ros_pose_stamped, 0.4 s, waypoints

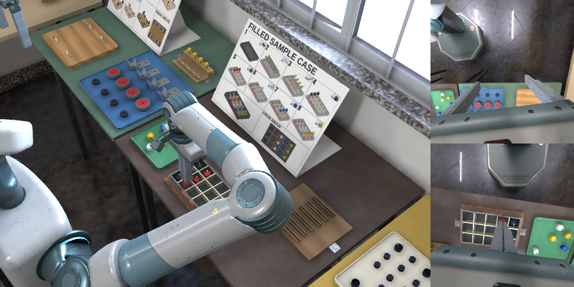R 460 -129 60, 0 0 -100, 14 99 0, 2. L 352 505 276, 0 0 -100, 0 100 0, 128. Base. Camera -54 -776 1093, 47 49 -74, 71 -70 -1
right_pose: {position: {x: 0.4595, y: -0.1288, z: 0.0600}, orientation: {x: 0.071, y: 0.998, z: 0.001, w: 0.001}}
right_gripper: {position: 0.0016}
left_pose: {position: {x: 0.3519, y: 0.5048, z: 0.2758}, orientation: {x: 0.000, y: -1.000, z: 0.001, w: 0.001}}
left_gripper: {position: 0.1280}
base: {forward: 0.0000, left: 0.0000, turn_left: 0.000}

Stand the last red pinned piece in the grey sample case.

right_pose: {position: {x: 0.4601, y: -0.1287, z: 0.0411}, orientation: {x: 0.072, y: 0.997, z: 0.000, w: 0.001}}
right_gripper: {position: 0.0000}
left_pose: {position: {x: 0.3522, y: 0.5048, z: 0.2757}, orientation: {x: 0.000, y: -1.000, z: 0.001, w: 0.001}}
base: {forward: -0.0005, left: 0.0003, turn_left: 0.001}
